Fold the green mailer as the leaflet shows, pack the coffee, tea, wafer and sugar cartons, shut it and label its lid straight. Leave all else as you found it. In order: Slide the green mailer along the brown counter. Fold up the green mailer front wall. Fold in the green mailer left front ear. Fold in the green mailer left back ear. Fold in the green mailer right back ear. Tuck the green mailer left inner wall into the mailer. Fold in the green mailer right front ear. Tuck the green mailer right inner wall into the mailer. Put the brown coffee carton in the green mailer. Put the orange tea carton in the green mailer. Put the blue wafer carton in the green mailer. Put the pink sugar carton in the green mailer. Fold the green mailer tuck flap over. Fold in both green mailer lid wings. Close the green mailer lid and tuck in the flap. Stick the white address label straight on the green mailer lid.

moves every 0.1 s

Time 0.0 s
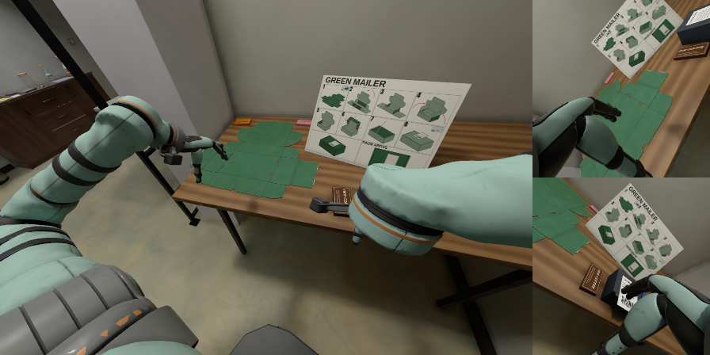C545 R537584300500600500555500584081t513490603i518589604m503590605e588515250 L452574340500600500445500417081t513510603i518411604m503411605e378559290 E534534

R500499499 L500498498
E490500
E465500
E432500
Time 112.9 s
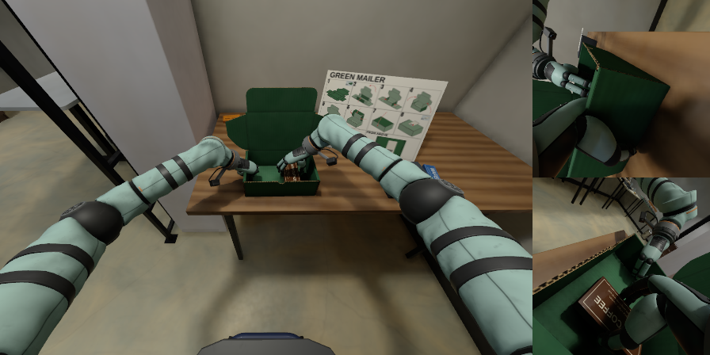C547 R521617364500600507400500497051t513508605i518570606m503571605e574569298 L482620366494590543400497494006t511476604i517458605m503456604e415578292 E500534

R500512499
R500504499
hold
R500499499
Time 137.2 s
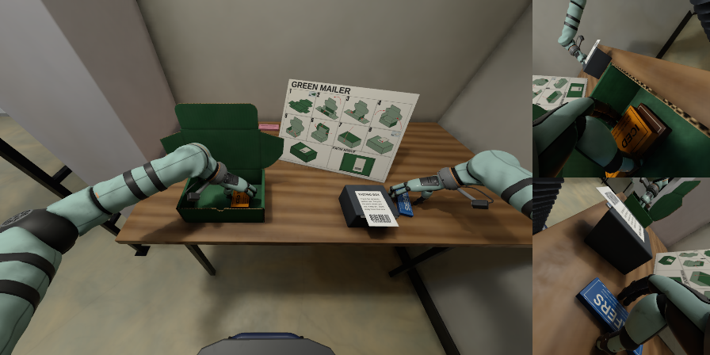C547 R613622339502600507405500532058t513504605i518575606m503575605e624564260 L477617337500599516400500500049t513491604i517429605m503428605e399574285 E500534

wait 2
Rt500502500i500499500m500497500 Lt501486499i499509500m501505500
Rt500505500i500497500m500495500 Lt500495500i500503500m500502500
Rm500495500 Lt500501500i500499500m500499500
Rt500504500m500495500 Lt500501500i500499500m500499500
Rt500504500i500497500m500495500 Lt500502500i500498500m500498500
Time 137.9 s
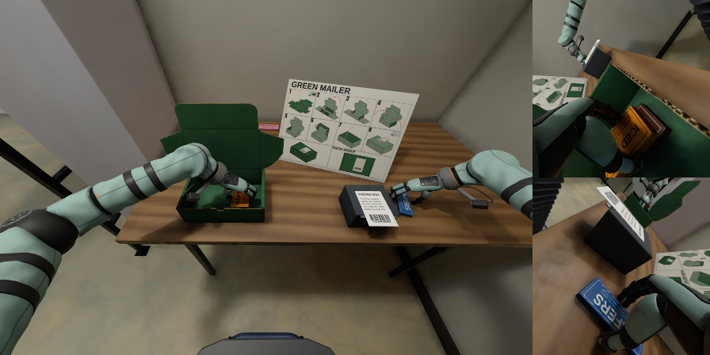C547 R613622339502600507405500532050t513508605i518572606m503570605e624564261 L477617337500599516400500500053t513493604i517427605m503427605e399574285 E500534

Rt500504500m500495500 Lt500502500i500498500m500498500
Rt499504500m500495500 Lt500507500i500495500m500494500
Rt499504500i500497500m500495500 Lt500509500i500492500m500492500
Rt500504500i500496500m500495500 Lt500507500i500494500m500494500
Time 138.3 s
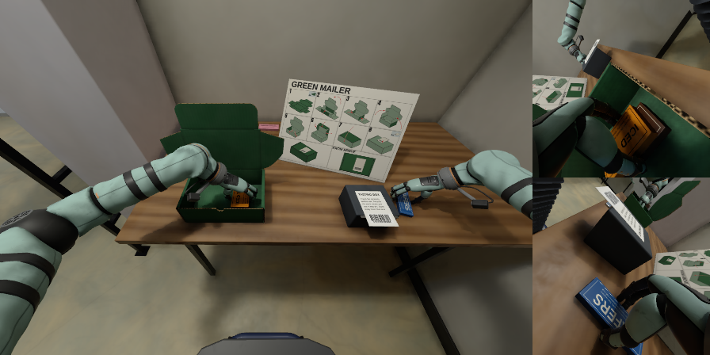C547 R613622339502600507405500532042t513513605i518570606m504564605e624564260 L477617337500599516400500500064t513498604i517422605m503422605e399575285 E500534

Rt500504500m500495500 Li500498500m500498500
Rt500499500i500495500m500499500
Ri500494500
Ri500494500m500501500
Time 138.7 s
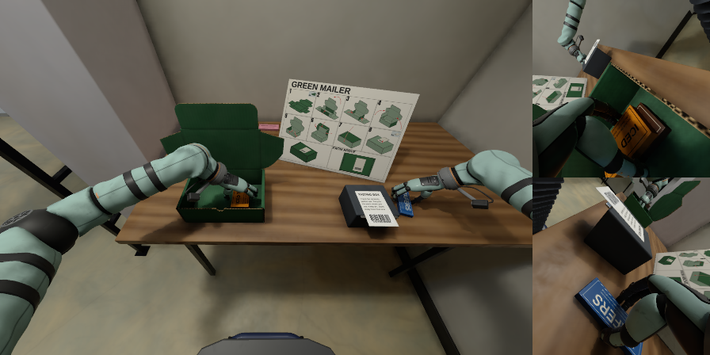C547 R613622339502600507405500532038t513513605i518565606m504562606e624564260 L477617337500599516400500500069t513502604i517420605m503420605e399574285 E500534

Ri500493500
Ri500493500
Rt500501500i500497500m500499500
Rt501509499i500495498m500497499
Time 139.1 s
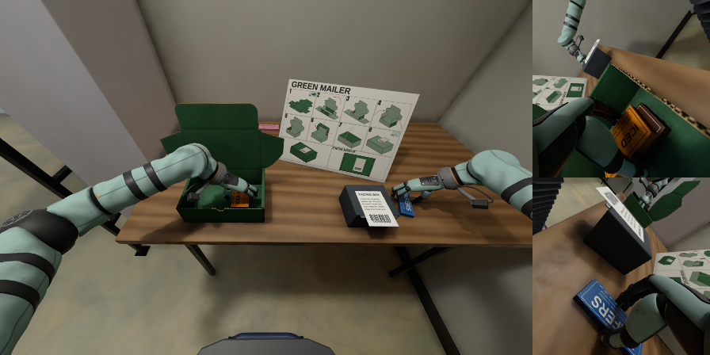C547 R613621339502600507405500532037t512511605i518560606m503562606e624564260 L477617337500599516400500500069t513502604i517420605m503420605e399575285 E500534

Rt501516497i500491497m500495498
Rt502521496i500488496m500494498
Rt501519496
Ri499487497m500494499
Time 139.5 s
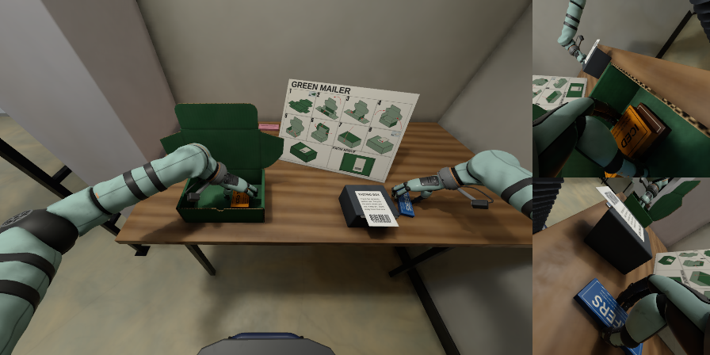C547 R613622339502600507405500532033t512514604i518559605m503560605e624564260 L477617337500599516400500500069t513502604i517420605m503420605e399574285 E500534

hold
Rt502518496
R499497499 L499496499
R499490499 L499481499
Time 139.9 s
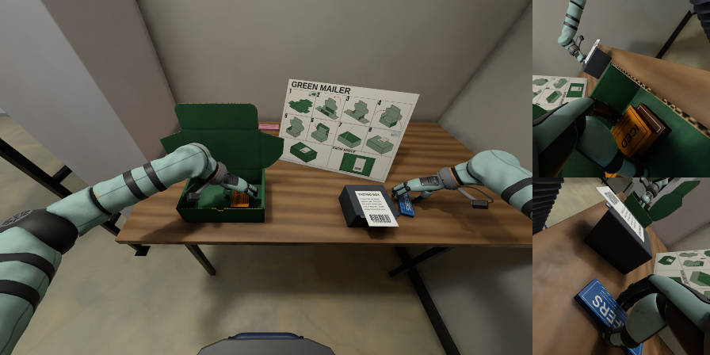C547 R613621339502600507405500532033t512515604i517559605m503560605e624564260 L477617337500599516400500500069t513502604i517420605m503420605e399574285 E500534

R499481499 L499465499
R499469498 L499459499500499500500
R499460498500499500500 L496460498
R496456499500498500500 L481470497499498500500
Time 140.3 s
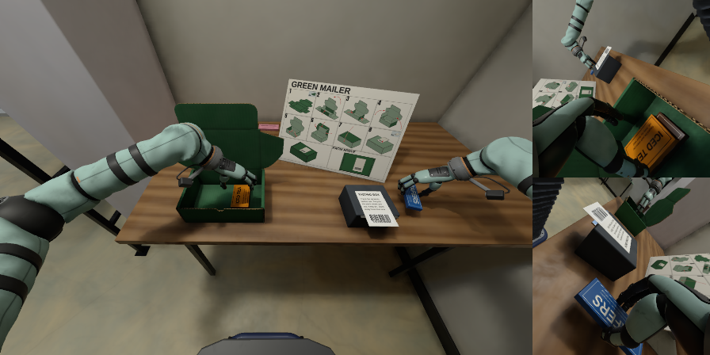C547 R613610339502600507405500531033t513515604i517559605m503560605e625558259 L477601337500599516400500500069t513502604i517420605m503420605e397565286 E500534

R489457499500498500500 L466481496498496500500
R472465497500497500500 L454490495497495499500
R456476496500497500500e500489502 L448494494497495499500
R447485496500497500500e498493505 L445496494496494500500
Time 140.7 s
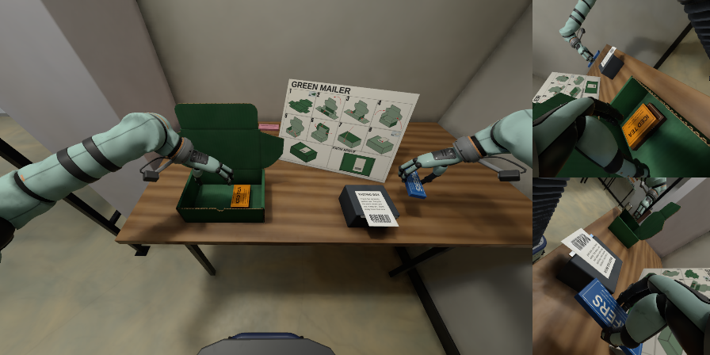C547 R602595338502600507404500527033t513515604i517559605m503560605e626551258 L459595335500599513400501493069t513502604i517420605m503420605e385560278 E500534

R443490496500497501500 L445496494496494500500
R442492496500497501500 L446496494497494500500
R442492496500497501500 L446496494497494500500
R442492497500496501500 L446495494496494500500
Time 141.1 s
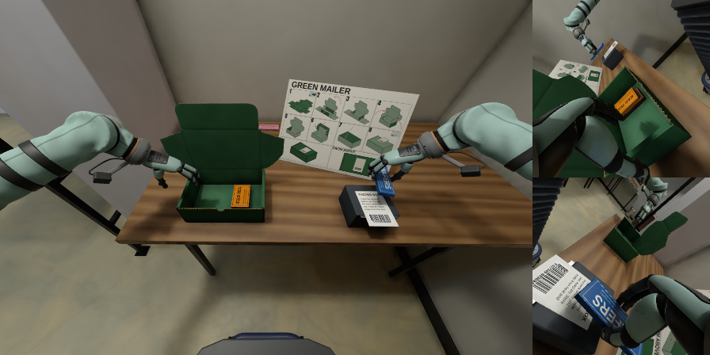C547 R577592337502600507403500523033t513515604i517559605m503560605e624551262 L435594333499600508401501483069t513502604i517420605m503420605e375556265 E500534

R442492496500496501500 L446496494496494500500
R442492496500497501500 L446496495497494500500
R443491496500497501500 L446495494497494500500
R444492496500497500500 L447495494497494500500
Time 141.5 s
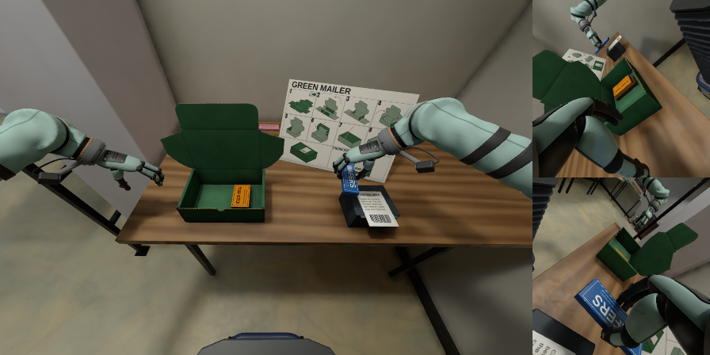C547 R552589335501600507402500518033t513515604i517559605m503560605e618553273 L411593330500600503403501474069t513502604i517420605m503420605e370551255 E500534

R444493496500497500500e475501529 L451496494497494500500
R445495497500497501500e472501529 L470497496
R446498499501497501500 L490498498
R447502501501497501500
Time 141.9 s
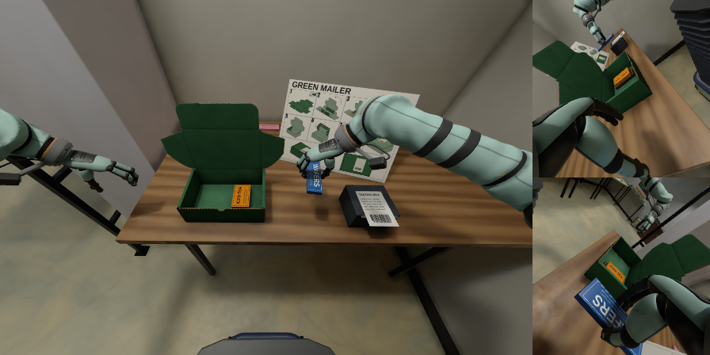C547 R527587335502600507401501514033t513515604i517559605m503560605e606554285 L397592329500600500405500469069t513502604i517420605m503420605e369548251 E500534

R448504501500497501500
R448505501500497501500
R448505502501497501500
R448506502501497500500
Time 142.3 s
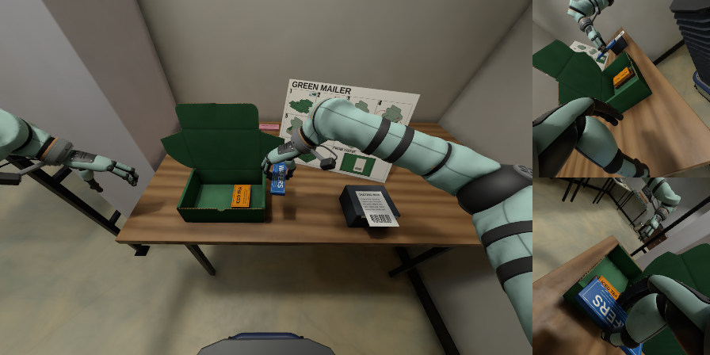C547 R504590335501600506400500509033t513515604i517559605m503560605e589556296 L397592329500600500405500469069t513502604i517420605m503420605e369548251 E500534

R449506502501497500500
R449506502501498501500
R449506502501498501500
R449505502501497501500
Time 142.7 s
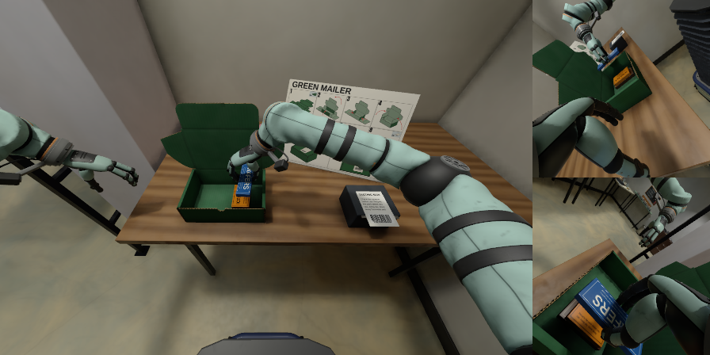C547 R481593337501600506400501505033t513515604i517559605m503560605e568557301 L398592329500600500405500469069t513502604i517420605m503420605e369548251 E500534

R449506502501497501500
R449506503501498501500
R453505502501498501500
R472503501
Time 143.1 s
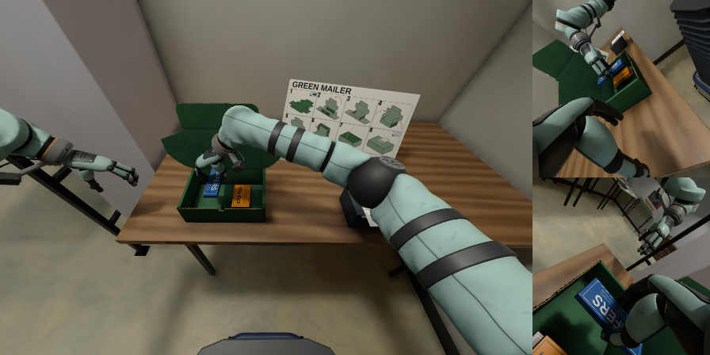C547 R458596338500600506400500500033t513515604i517559606m503560605e544558301 L398592329500600500405500469069t513502604i517420605m503420605e369548251 E500534

hold
R502499499501500501500
hold
hold
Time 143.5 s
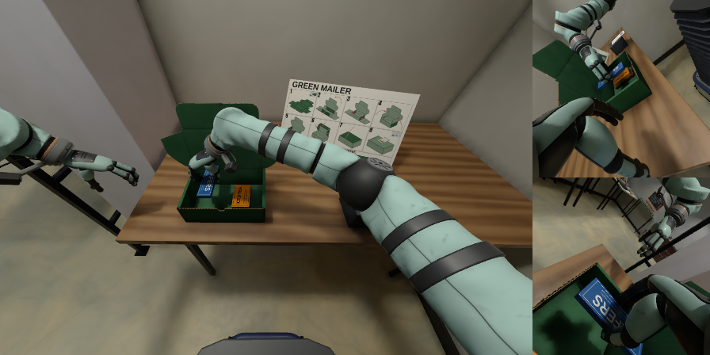C547 R456597338500600507400500500033t513515604i517559606m503560605e542558300 L398592329500600500405500469069t513502604i517420605m503420605e369548251 E500534

hold
L501499498
R503499499
hold
